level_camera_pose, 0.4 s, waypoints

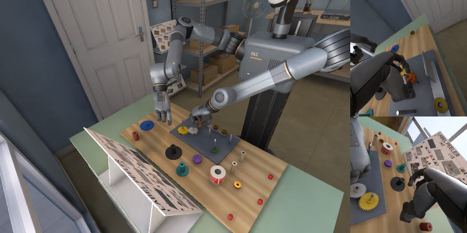R -71 528 615, 0 100 0, 6 0 -100, 28, tips 17 16 108, 27 77 109, 6 44 74, -13 40 66. L 85 594 652, 0 100 0, 91 0 -41, 12, tips 17 -26 108, 26 -65 109, 6 -45 63, -14 -42 56. Base. Camera 662, -4 64 77, 100 6 0
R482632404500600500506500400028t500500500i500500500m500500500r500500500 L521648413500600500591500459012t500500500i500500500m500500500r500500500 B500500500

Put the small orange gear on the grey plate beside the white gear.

Rt500499501r500500498 L521658413500600500591500459000t501496498i500505498
